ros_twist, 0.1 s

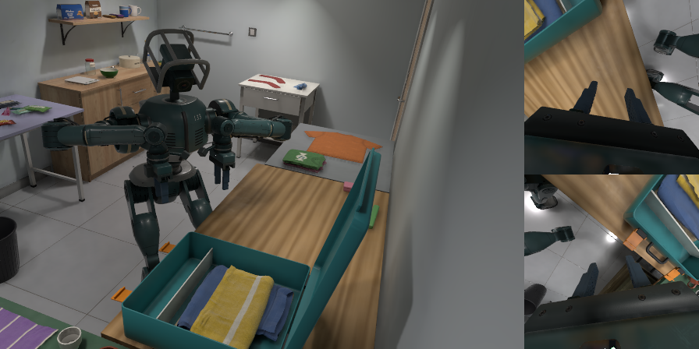R 430 -195 1003, 12 2 -99, 99 0 12, 50. L 424 24 1001, 11 -3 -99, -99 0 -11, 50. Base. Camera 1489 -535 1646, -74 51 -45, 53 85 9

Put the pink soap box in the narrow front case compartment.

right_twist: {linear: {x: 0.000, y: 0.000, z: 0.000}, angular: {x: 0.00, y: 0.00, z: 0.00}}
right_gripper: {position: 0.050}
left_twist: {linear: {x: 0.000, y: 0.000, z: 0.000}, angular: {x: 0.00, y: 0.00, z: 0.00}}
left_gripper: {position: 0.050}
cmd_vel: {linear: {x: -0.050, y: 0.108}, angular: {z: -0.16}}
